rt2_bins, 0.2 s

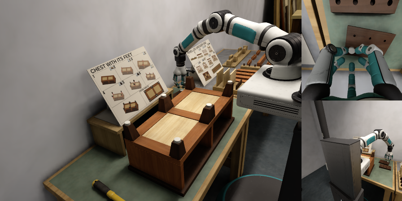R 722 -207 811, 0 0 -100, 74 67 0, 38, tips 0 -27 147, 26 -8 146, 16 22 147, -16 22 147, -27 -9 146. Base. Camera -118 988 1457, 62 -64 -46, -75 -65 -11

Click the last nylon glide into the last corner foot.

0 128 128 116 128 128 128 193 128 128 128 128 128 128 128 128 128 128 128 128 128 128 128 128 128 128
